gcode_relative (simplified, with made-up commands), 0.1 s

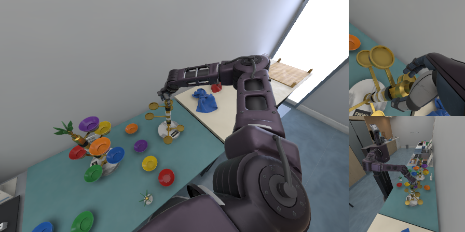R 548 -299 306, -9 1 -100, 99 -9 -9, 52, tips 13 7 104, 20 71 105, 5 72 105, -8 34 55, -18 33 50. Base. Head -36 49. Camera 115 -48 760, 53 -38 -76, -58 -81 0

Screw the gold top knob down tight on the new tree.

G91 G1 X-0.1 Y-0.4 Z0.3 A0.0 B0.0 C0.0 S47.8
M100 (thumb) -0.1 3.1 -0.2
M100 (index) 0.0 -2.5 0.0
M100 (middle) 0.0 -2.4 0.0
